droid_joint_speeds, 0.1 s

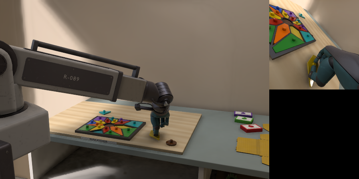R joints 28 73 82 37 -56 -73, 615 -183 19, 0 0 -100, 87 49 0, 0, tips 17 35 104, 19 58 104, 6 33 78, -8 29 71, -17 31 62. Torso joints 685. Base. Camera -396 -684 489, 83 49 -24, 51 -86 0

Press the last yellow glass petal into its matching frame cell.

[0.00, 0.04, -0.010, -0.02, -0.03, 0.03, 1.00, 0.000, 0.000, 0.000, 0.000, 0.000, 0.000, 0.000, 0.000, 0.000, 0.000, 0.000, 0.000, 0.000, 0.000, 0.000, 0.000, 0.000, 0.000, 0.00]
